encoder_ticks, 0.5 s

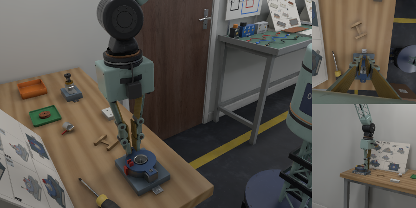R joints 12 50 99 0 31 -97, 821 -169 68, 0 0 -100, -100 9 0, 13. Torso joints 225. Base. Camera 1042 317 487, -47 -74 -49, -84 54 -2
2184,2618,3171,2044,2405,948,13,225,0,0,2048

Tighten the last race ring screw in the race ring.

2185,2619,3167,2046,2411,404,13,225,0,0,2048
